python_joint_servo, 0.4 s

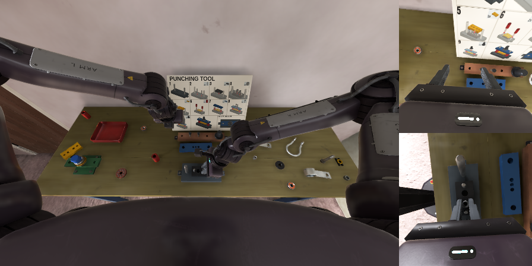R joints 94 34 -124 126 -39 -14 -99, 312 -22 60, 0 37 -93, 100 0 0, 15. L joints 116 29 -128 115 -55 -14 -9, 508 120 153, 42 0 -91, -1 -100 -1, 77. Torso joints 774. Base. Head 0 57. Camera 126 0 652, 54 0 -84, 0 -100 0
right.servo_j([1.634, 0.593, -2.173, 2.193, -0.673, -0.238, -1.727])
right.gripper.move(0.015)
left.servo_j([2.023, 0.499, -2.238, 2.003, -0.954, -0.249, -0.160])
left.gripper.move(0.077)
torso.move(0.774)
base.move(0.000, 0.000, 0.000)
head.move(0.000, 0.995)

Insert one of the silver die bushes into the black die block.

right.servo_j([1.617, 0.591, -2.181, 2.178, -0.661, -0.244, -1.745])
right.gripper.move(0.000)
left.servo_j([2.022, 0.499, -2.238, 2.001, -0.953, -0.248, -0.162])
head.move(0.002, 0.992)
